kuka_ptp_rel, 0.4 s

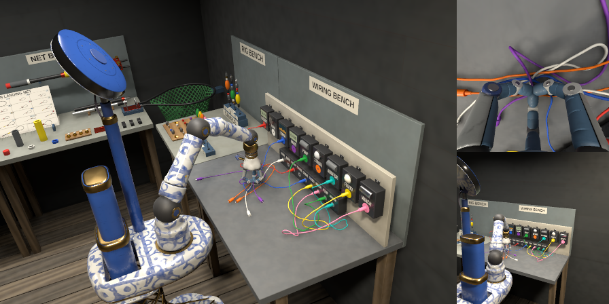R joints -29 36 -7 89 5 55 23, 527 213 841, 0 0 -100, 100 -3 0, 0, tips 0 -8 132, 6 4 134, -5 3 132. Torso joints 439. Base. Camera -94 -1289 1930, 28 83 -49, 92 -37 -10

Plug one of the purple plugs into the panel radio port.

GRIP(52.5)
SET_thumb({thumb_x 0.0, thumb_y -36.7, thumb_z 10.4})
SET_index({index_x 38.4, index_y 21.9, index_z 14.8})
SET_middle({middle_x -37.7, middle_y 21.5, middle_z 13.6})
